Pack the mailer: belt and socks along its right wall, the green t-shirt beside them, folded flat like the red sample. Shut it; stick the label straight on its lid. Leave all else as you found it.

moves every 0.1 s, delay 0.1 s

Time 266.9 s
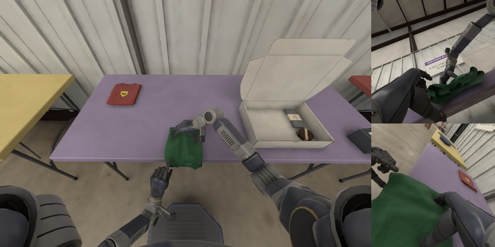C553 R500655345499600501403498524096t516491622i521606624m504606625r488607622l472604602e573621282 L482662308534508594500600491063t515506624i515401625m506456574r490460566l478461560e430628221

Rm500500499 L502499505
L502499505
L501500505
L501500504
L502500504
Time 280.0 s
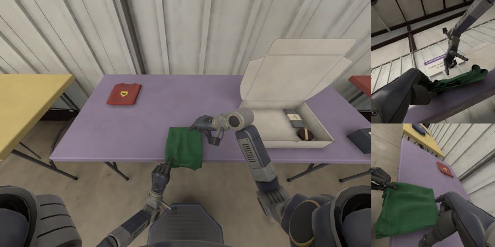C553 R517634336495600504418493557072t515488623i515606624m506544574r490539569l478539561e575628266 L483660312534509594500600491000t514452623i515436627m507455563r490457556l478458551e431629221

Rr500500498e484505497
Rt500505501i500498500r500501498e485504497
R502499496501502500500t500506501i500495501
R505499490501506500500i500495501e488507483
R508500483502510501500i500496501
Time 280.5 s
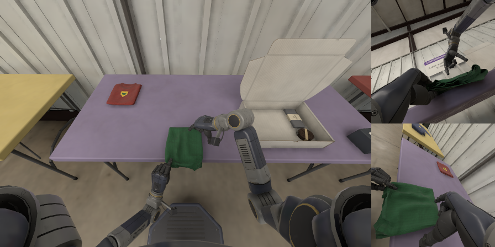C553 R518634335495600504419493558066t515492624i515603624m506544575r490540567l478539559e568630264 L483660312534509594500600491000t514452623i515436627m507455563r490457556l478458551e431629221

R511500478503514501500
R513499476504516500500
R513499475504516500500
R512499475504516500500
R512499475503516500500
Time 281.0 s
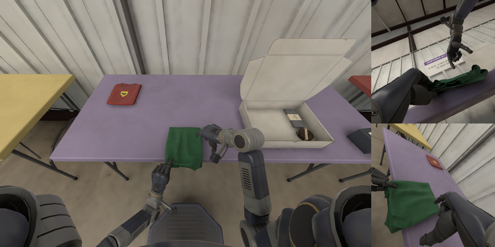C553 R524634324495599512436488576063t515494624i515599625m506544575r490540567l478539559e556634242 L483660312534509594500600491000t514452623i515436627m507455563r490457556l478458551e431629222

R513499475503516501500
R512500476504515501500
R510501477504514501500
R508502479505513502500
R504504483508510505500e489463445
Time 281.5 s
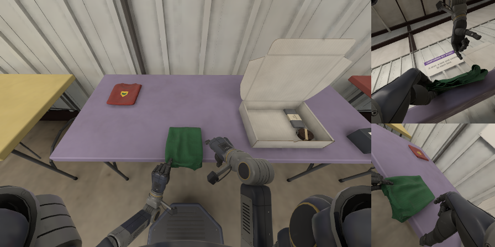C553 R530634312497598520462481590063t515494624i515599625m506544575r490540567l478539559e540625212 L483660312534509594500600491000t514452623i515436627m507455563r490457556l478458551e431629222

R501506486511505507500e503460447
R500508487513503508500e513460453
R500509489514503509500e526464461
R499509490514503510500e542471470
R499508491514504509500e559478480
